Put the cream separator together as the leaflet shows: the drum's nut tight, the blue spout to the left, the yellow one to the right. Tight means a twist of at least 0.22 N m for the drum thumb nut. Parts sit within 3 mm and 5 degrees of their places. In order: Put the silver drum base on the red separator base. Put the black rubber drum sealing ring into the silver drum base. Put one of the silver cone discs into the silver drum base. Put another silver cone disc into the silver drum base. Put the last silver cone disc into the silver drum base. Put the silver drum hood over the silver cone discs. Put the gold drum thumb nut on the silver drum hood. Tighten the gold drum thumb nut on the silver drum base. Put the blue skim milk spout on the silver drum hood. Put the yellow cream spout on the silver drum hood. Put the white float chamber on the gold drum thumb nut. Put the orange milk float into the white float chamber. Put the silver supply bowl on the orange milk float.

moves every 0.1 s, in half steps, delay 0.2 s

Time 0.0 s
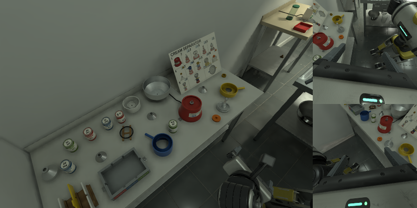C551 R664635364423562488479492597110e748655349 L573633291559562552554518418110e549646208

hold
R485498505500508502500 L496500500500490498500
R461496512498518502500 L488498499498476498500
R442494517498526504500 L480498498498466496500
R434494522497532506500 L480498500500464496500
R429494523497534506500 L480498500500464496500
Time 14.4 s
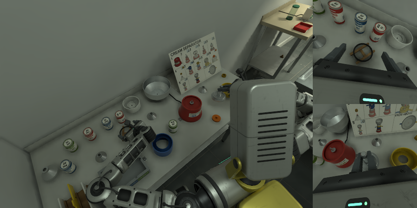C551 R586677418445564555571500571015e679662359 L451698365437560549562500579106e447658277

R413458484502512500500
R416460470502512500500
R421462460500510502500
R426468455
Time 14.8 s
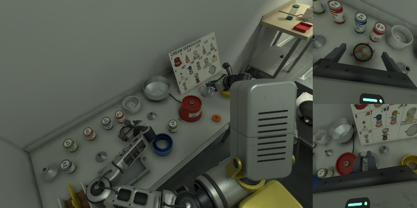C551 R567668418451564560577500564015e654672379 L451698365437560549562500579106e447658277

R434486456
R441506460502500500500
R462522474
R483530488
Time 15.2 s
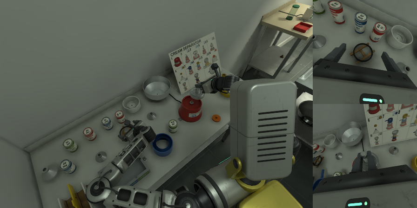C551 R550662409454563562580500560015e633669387 L451698364437560549562500579106e447658277

R496522498
R500508500
hold
hold
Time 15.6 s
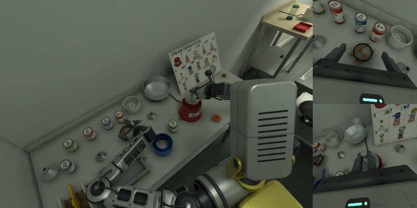C551 R545667406453563562580500560015e629672387 L451698365437560549562500578106e447658277

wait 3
R502504498
R504510498
R502514498
R500516498
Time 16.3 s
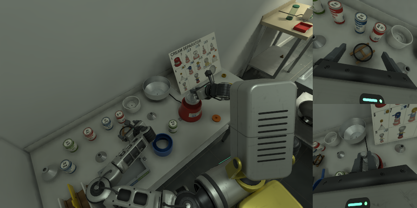C551 R545668405454563562580500560015e629672387 L451698364437560549562500579106e447658277

R500516498
R500516500
R500518500
R500520498
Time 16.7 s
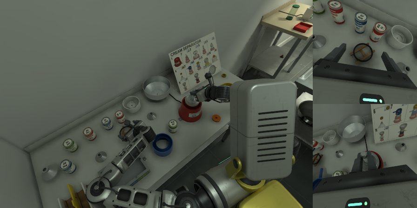C551 R546671405453563562580500560015e631674386 L451698365437560549562500579106e447658277

R500512498
hold
hold
R500500500498500500535
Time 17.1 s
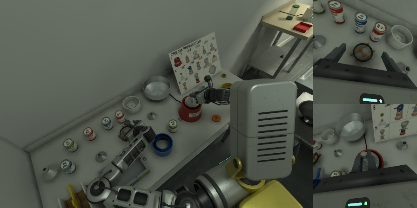C551 R546675405453563562580500560015e632676385 L451698365437560549562500579106e447658277

hold
hold
hold
hold
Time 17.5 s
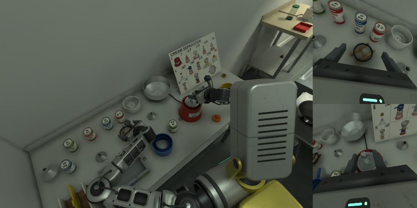C551 R545675405453563562580500560050e632676385 L451698364437560549562500579106e447658277

hold
R509480489500500500506 L493520507
R518458478 L487542513
R527438468e507450511 L483552514
R537432471500502500500e523424508 L482552516500502500500
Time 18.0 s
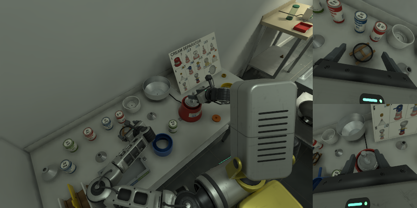C551 R547672403453563562580500560056e632675386 L450702366437560549562500579106e447658277

R550460505502506500500e555442495 L485544513
R558500544502510500500 L489530509
R554528571502512502500 L495516506
R545540581504512502500
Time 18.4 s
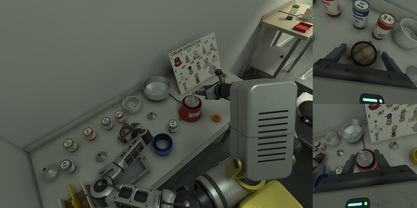C551 R556662402455562564582500557056e638663387 L446712368438560550562500578106e447662279

R540544582504512500500
R538544584504514502500
R536544586504514502500
R536544586504512500500
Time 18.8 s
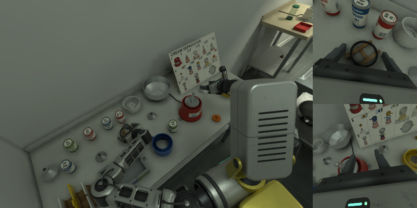C551 R566671420461560569587500549056e652667381 L446713369438560550563500578106e447663279

R534548582504512500500
R533554575504512502500
R528560563502510502500
R521560550502506500500
